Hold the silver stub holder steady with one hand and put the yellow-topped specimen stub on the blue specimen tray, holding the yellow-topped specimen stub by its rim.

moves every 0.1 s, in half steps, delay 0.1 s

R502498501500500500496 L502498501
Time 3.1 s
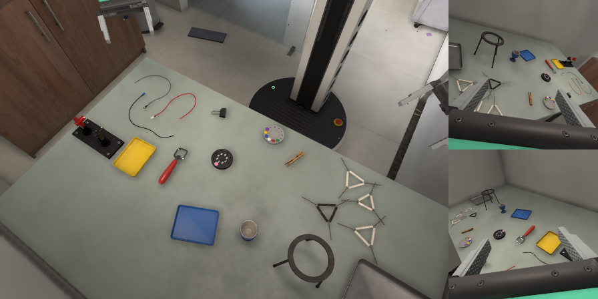C562 R432634409528533410405496469110e467621536 L608642338414534463454473585110e704621438

R511498496 L495498502500502500500
R525500490504500502489 L484498506499504497497
R549502477508502502500 L465500512498508495500
R570502465512504503486 L448498517497512492497
R592504455514504502500 L432498521494516488500
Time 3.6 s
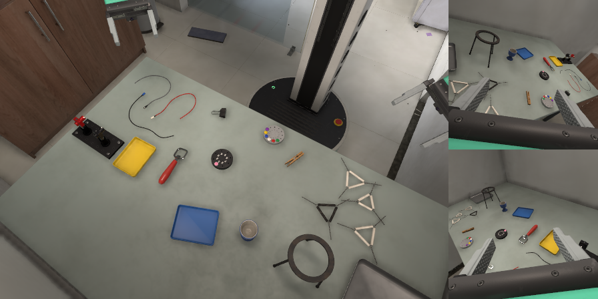C562 R438635405527537411405497470084e466621536 L602642339413537467457475587104e704621435

R606504449516504503486 L421498527493518486497
R613506449519504502500e489506466 L417498531494522484500
R614506452521504503486e501522452 L417498531494522484497
R614506455522506504500 L419498535494524484500
R616506456522506504486e538560421 L420498537495524482497
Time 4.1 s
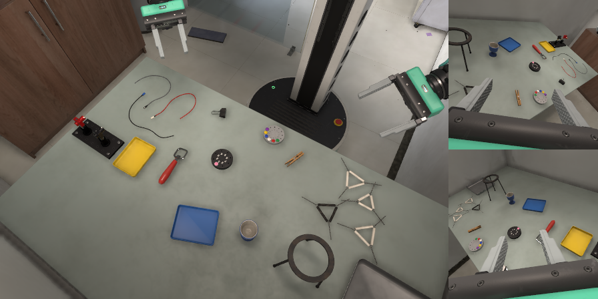C562 R466637392523552417404498473053e464622530 L581642346414547480470485594098e701625418

R617506458522506504500e580592401 L421498540495526482500
R619506459524506505487e622606383 L421498540493528481497
R617506463526508506500e648598371 L422498543493528481500
R618506465528508507495e664578370 L423498545494528480500
R617508467529508505500e673554374 L426498549492530479500
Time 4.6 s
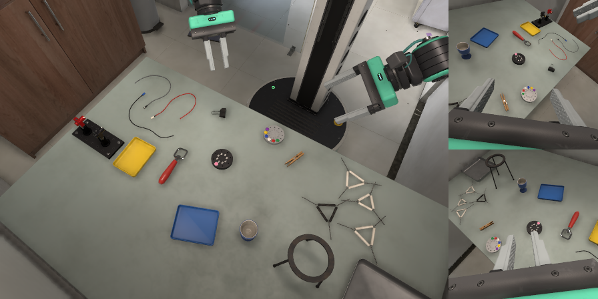C562 R496639381515569430402500478021e487644504 L560642356421561496491494599092e687632399

R617506469529506505500e680530382 L429498548492530479500
R607506475526506506500e673510401 L436498547494528480500
R597504482524506505500e634496424 L444498544493526481500
R574504489519504502500 L457498535493520486500
R548502492513504502500e519492469 L469498527495514491500
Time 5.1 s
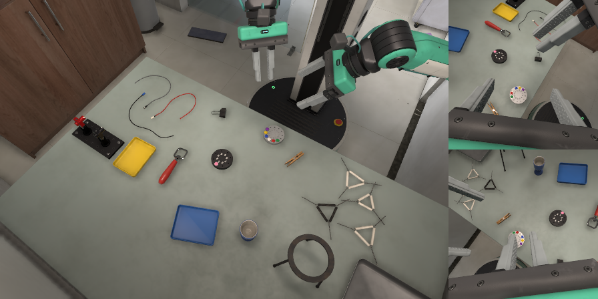C562 R525640374509584447401500484021e530651477 L543642367434574510515500599092e665637382

R523502498508502502500e492496485 L483498516498508495500
R511498501e490498493 L494498508
Re495500497
hold
hold
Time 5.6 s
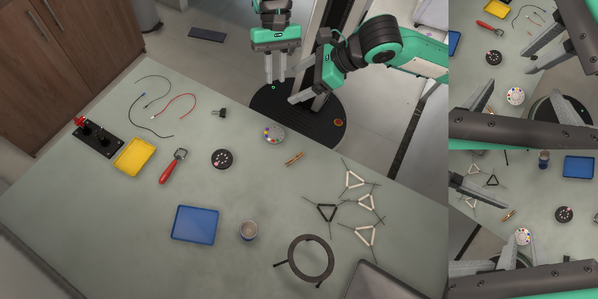C562 R529641373508587451401500485021e532650473 L540642369437577512520500598092e658638379

hold
R498498504 L498498504
R497498505
L498496504
hold
hold
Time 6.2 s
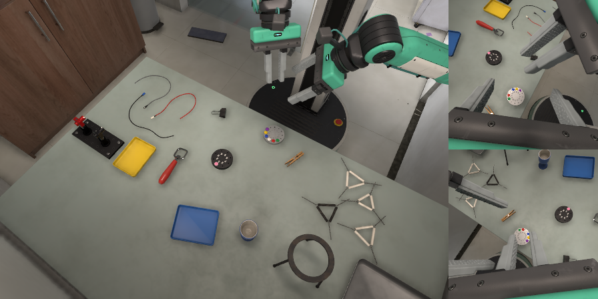C562 R529641373508587451401500485021e532650473 L540642369437577512519500598092e658638379

hold
R498502504 L500502504
R498508504e500512500 L500510504e497514501
R500520504e501524498 L500522504e496526500
R501532503e499536497 L499532502e496538498
R499542502e500542500 L499540502e498542499
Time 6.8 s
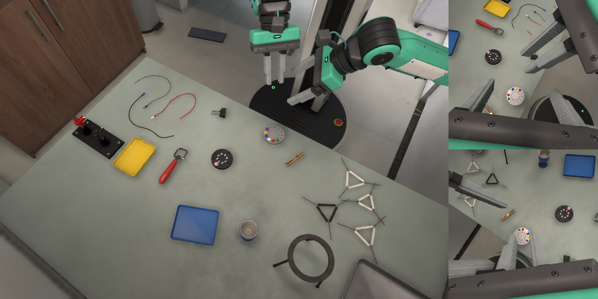C562 R529643373508587451401500485021e532652473 L540645370437577512519500598092e658640379

R499550502e500546504 L499550502e500544500
R501552503e502546505 L500552504e501544503
R501546503e501544503 L501546503e499544502
R498540504e500542500 L501540503e498542499
R498540504e498542499 L499542502e498542499
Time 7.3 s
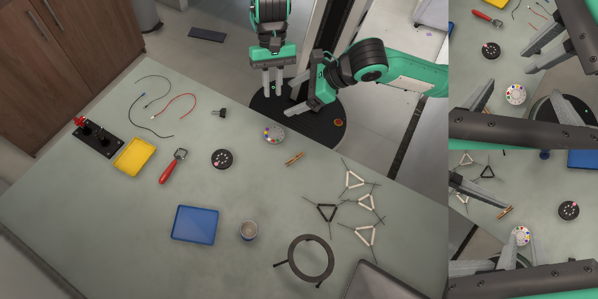C562 R529656373508587451401500485021e532663474 L540657369437577512519500598092e659651380

R499540502e498542499 L498540504e496542498
R501542503e498542499 L498540504e496542498
R501538503e499542497 L501536503e497542496
R501540503e499544497 L501540503e498544499
R499540502e499544497 L501542503e498544499
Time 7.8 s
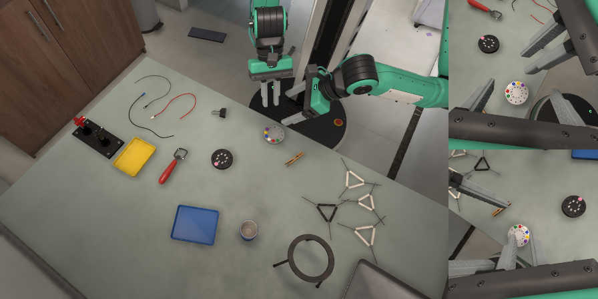C562 R529667373508587451401500485021e532675474 L540668369437577512519500598092e658662379

R499542502e500544500 L499542502e498544499
R498542504e500542500 L499540502e496542498
R498542504e499542502 L499542502e498542499
R499540502e498542499 L499540502e498542499
R501540503e500542500 L500540504e498542499
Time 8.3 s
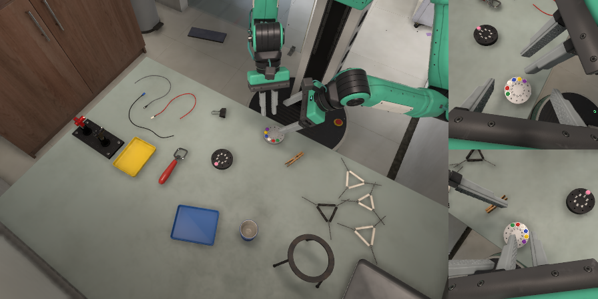C562 R529678373508587451401500485021e532686474 L540680369437577512519500598092e658674380

R501540503e501542498 L500538504e498542499
R501538503e500542500 L501540503e498542499
R499534502e498540495 L499534502e495542496
R499526502e497538492 L499526502e493540492
R499514502e497524492 L499514502e494526495
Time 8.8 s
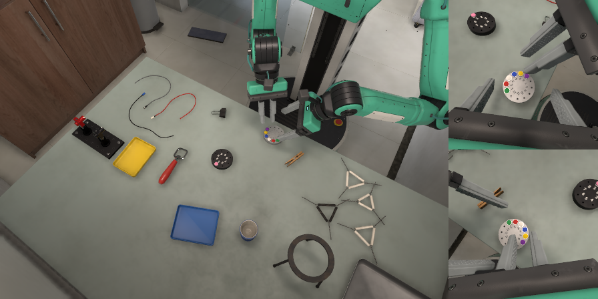C562 R529689373508587451401500485021e532697474 L540690369437577512519500598092e658685379

hold
hold
hold
hold
hold
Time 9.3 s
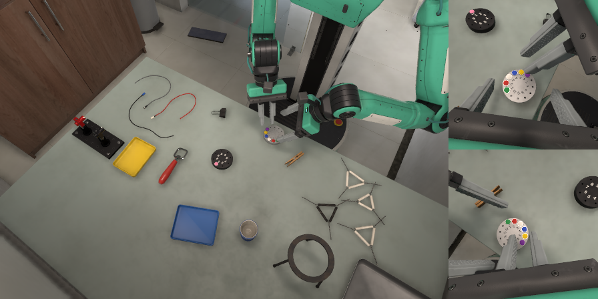C562 R529691373508587451401500485021e532700473 L540692369437577512519500598092e658688379

R501506498 L490506502500500500497
R501514494 L480514504500500500495
R500522491 L474522503
R500524491 L477528502
R501526494 L482534500
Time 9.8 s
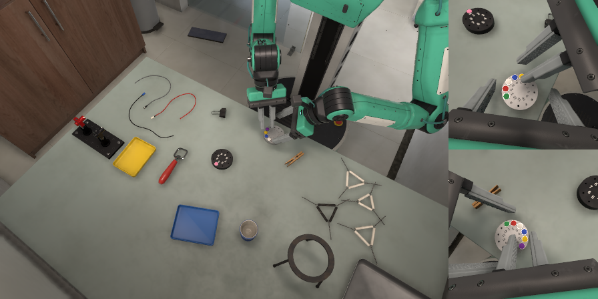C562 R529694371508587451401500485021e532700474 L536696369437577512520500598087e655689379

R502524496e518502509 L488534503
R501518498 L494526504
R500510500 L499516502
R499504502 L499506502
L499502502
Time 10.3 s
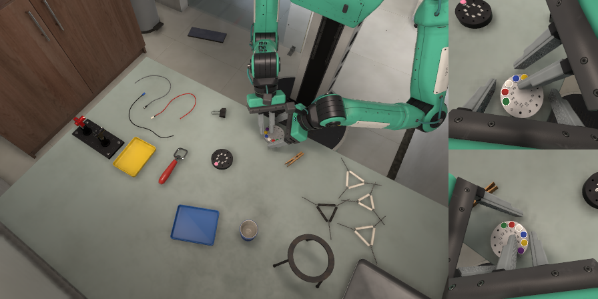C562 R529699370508587451401500485021e535700475 L534703369437577512519500598087e654691382

hold
L502498501500500500471
hold
hold
hold
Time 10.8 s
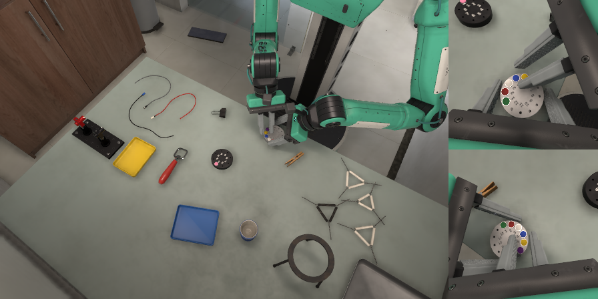C562 R529699370508587451401500485021e535700475 L534703369437576513520500598069e655690382

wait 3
R501500503
R502502501
R502504501
R500506500
R499506502
R499506502
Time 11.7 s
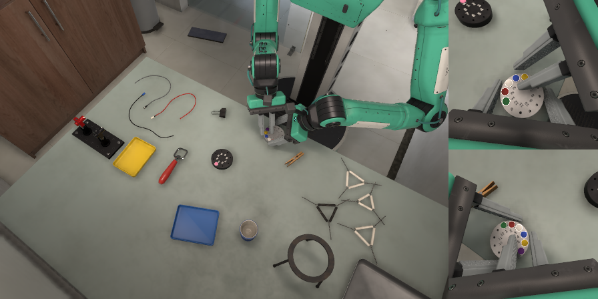C562 R530700370508587451401500485021e535700476 L534703369437576513519500598069e654691382

R501504503
R501504503
R499504502
R499498502
hold
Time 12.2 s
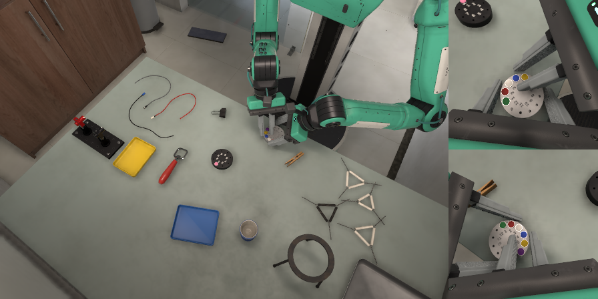C562 R530701370508587451401500485021e535701476 L534703369437577512519500598069e654690382

hold
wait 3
L499502502
R498498504500500500487 L501506503
hold
hold
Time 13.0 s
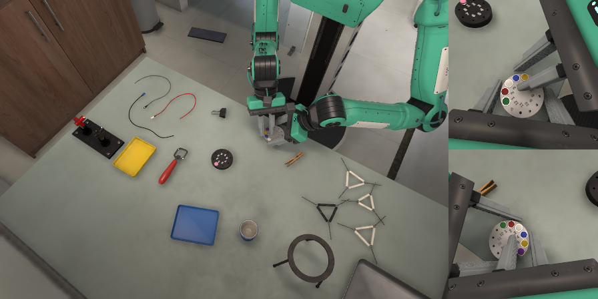C562 R530701370508587451401500485017e535701476 L534703369437576513519500598069e655690382

hold
L499508502
R499496502500500500496
R499492502
R499484502e489500495
R500480504e481500493
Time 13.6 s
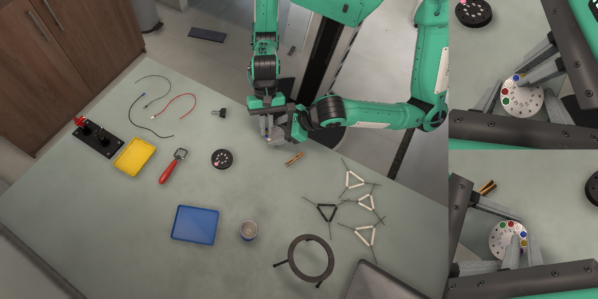C562 R530701370508587451401500485011e535700476 L534703369436576513520500598069e655690382

R499472511e483500494
R498470514e491500496
R497478512
hold
hold
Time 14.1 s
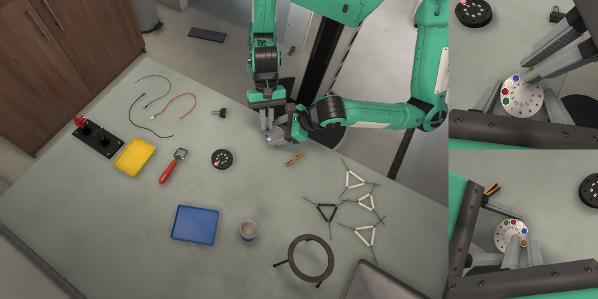C562 R529695372508587451401500485011e532700475 L534703369436576513520500598069e655691382

hold
hold
hold
R500500500
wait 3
R487488505
R469476501498502499500
R444466478498504499500
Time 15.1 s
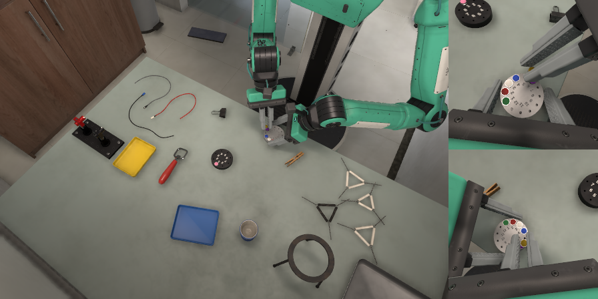C562 R529694372508587451401500485011e532700474 L534703369436576513520500598069e655691382

R428464450500504500500e458478436
R421470425501506503500e433468422
R420476407499506502500e432460419
R423482397498506499500e446454417
R426486394498506499500e457448418
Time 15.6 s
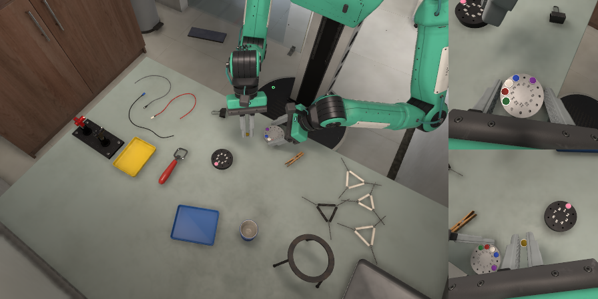C562 R511687357505587451401500489011e520694459 L534703369436576513520500598069e655691382

R432492392499506502500e463444420
R431498390499506502500e464438421
R435504389497508501500e467434425
R433508389497508501500e466426426
R437516390497506501500e469418425
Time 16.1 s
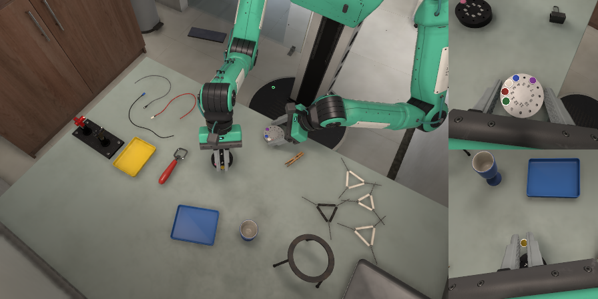C562 R493686329503587451400500494011e510678437 L534703369436576513520500598069e655690382

R438524393497506501500e471408426
R448532404497506501500e473404432
R456538419497506501500e473400441
R470538451
R482530474
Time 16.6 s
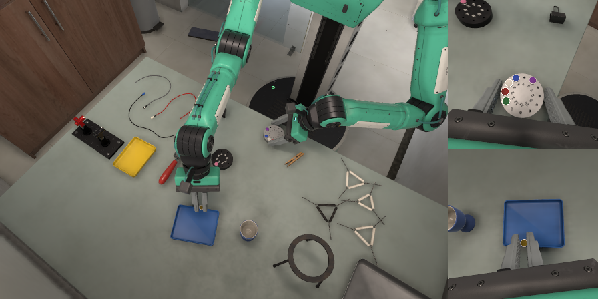C562 R478694302501587451400500500011e502654419 L534703369436576513520500598069e655690382

R493516492
R498504499
R500502504500502500500
hold
hold
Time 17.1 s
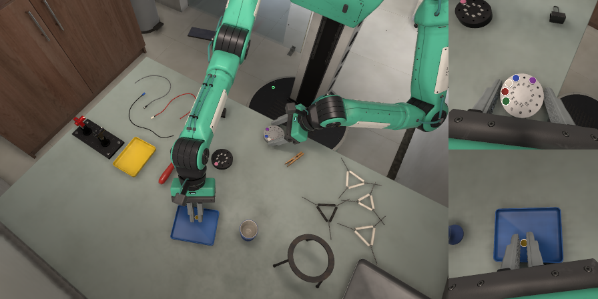C562 R476698298500587450400500501011e501648416 L534703369436576513520500598069e655690382

hold
R499502502
R499506502
R501508503
R501508503
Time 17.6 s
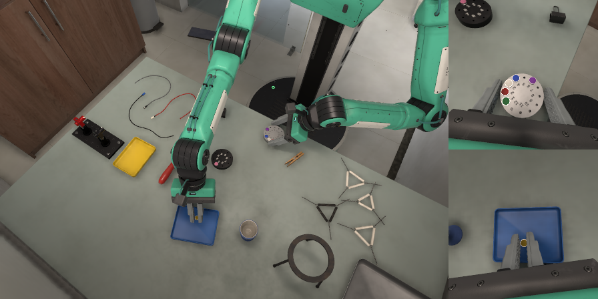C562 R476699298500587450400500501011e501648416 L534703369436576513520500598069e655690382

R500508504
R498506504
R498506504
R499504502
R501504503
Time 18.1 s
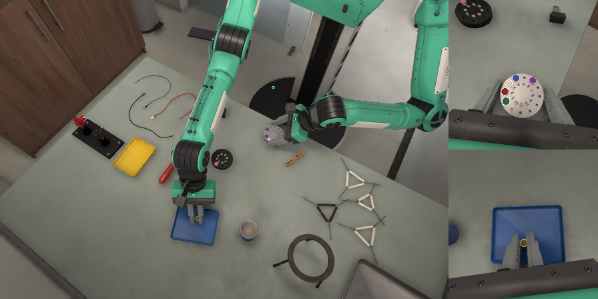C562 R476701298500587450400500501011e501647415 L534703369436576513520500598069e655690382

R501502503
R500504504
R501498503 L499498502500500500500
R500498504
hold
R500498504
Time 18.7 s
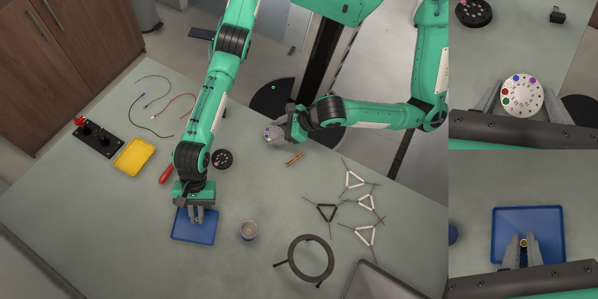C562 R476702298500587450400500501011e502647415 L534703369436576513520500598069e655690382

hold
hold
R500498504500500500516 L499498502500500500523
hold
hold
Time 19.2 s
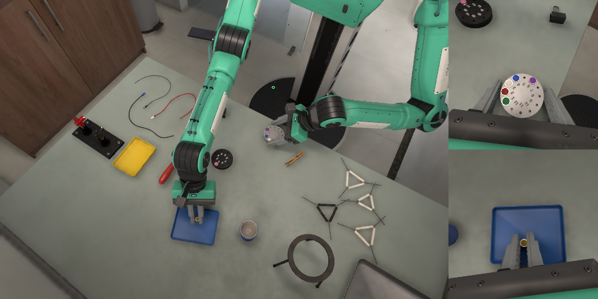C562 R476702298500587450400500501018e502647415 L534703369436576513520500598075e655690382

hold
hold
R500490504 L501494503
R500482504 L501484503
R501466512 L506466501
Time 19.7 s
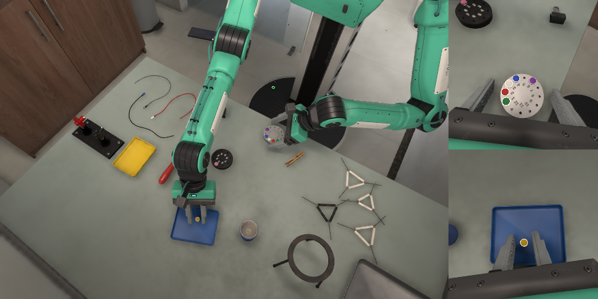C562 R476701298500587450400500501027e501648415 L534703369436576513520500598092e655690382

R501450521 L516450499
R501436531 L526438497
R501430536 L533434496
R500438533 L530440497
R499450526 L523452498
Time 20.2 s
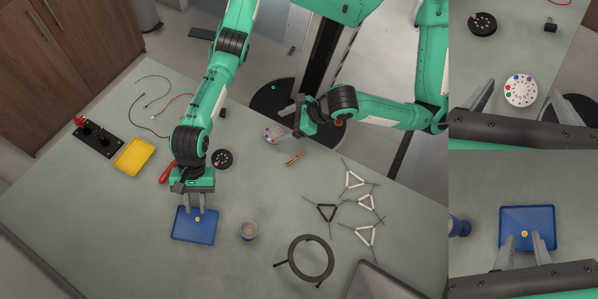C562 R476689303499587450400500501027e501655420 L539690368436576512519500598092e657687377

R501470516 L513470500
hold
hold
hold
hold
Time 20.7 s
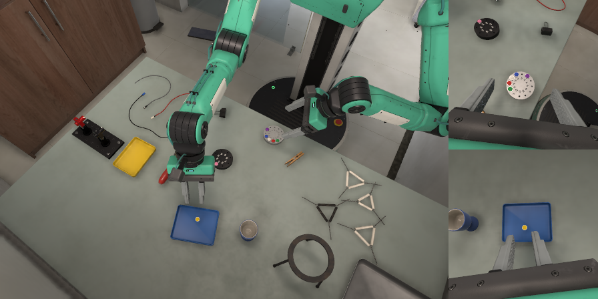C562 R476682307500587450400500501027e500657421 L542683368436576513519500598092e658685374

L501498503
hold
R500496504 L502498501
hold
L501498503
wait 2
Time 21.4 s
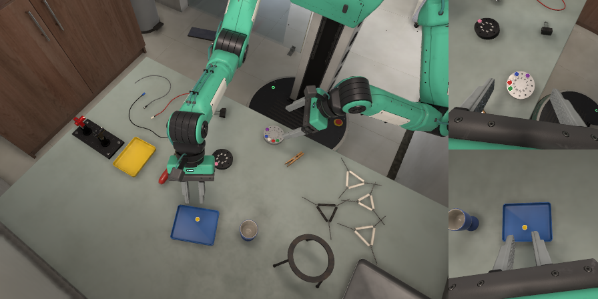C562 R476682307500587450400500501027e500657421 L542683368436576513519500598092e658685374

hold
hold
hold
hold
hold
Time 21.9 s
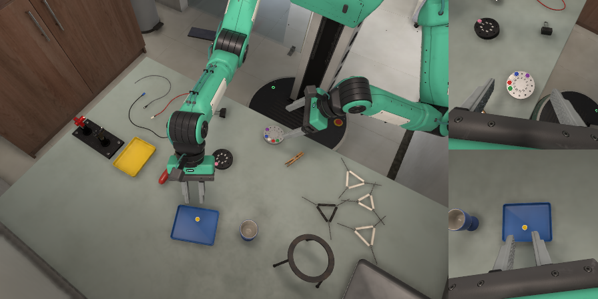C562 R476682307500587450400500501027e500657421 L542683368436576513519500598092e659685374

done
